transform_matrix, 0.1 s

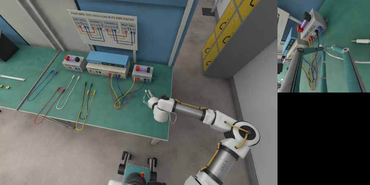R 673 30 69, 71 37 -60, -53 -28 -80, 6, tips 0 -8 199, 9 4 199, -9 4 199. Base. Camera 231 6 889, 47 10 -88, 20 -98 0
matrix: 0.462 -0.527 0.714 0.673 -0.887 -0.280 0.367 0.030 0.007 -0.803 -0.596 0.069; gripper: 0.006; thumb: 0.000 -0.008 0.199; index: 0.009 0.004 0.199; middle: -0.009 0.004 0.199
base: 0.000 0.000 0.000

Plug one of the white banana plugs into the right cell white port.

matrix: 0.284 -0.550 0.785 0.700 -0.959 -0.172 0.226 0.059 0.010 -0.817 -0.576 0.073; gripper: 0.000; thumb: 0.000 -0.008 0.198; index: 0.007 0.004 0.198; middle: -0.006 0.004 0.198
